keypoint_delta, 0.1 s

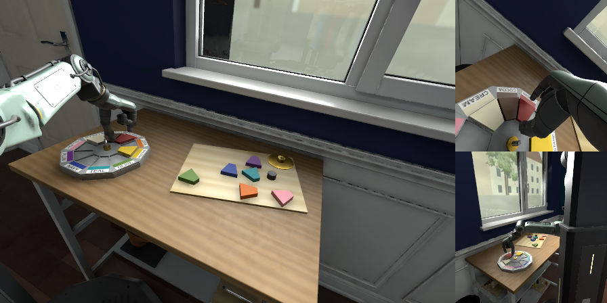R -348 380 660, 0 100 0, 39 0 92, 38, tips 19 17 148, 20 94 150, 8 54 76, -14 51 68. Camera 440, 5 54 84, 100 -10 0

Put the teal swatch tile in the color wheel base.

R507475499498500495502499503t500500500i500502500m500499507r500497508
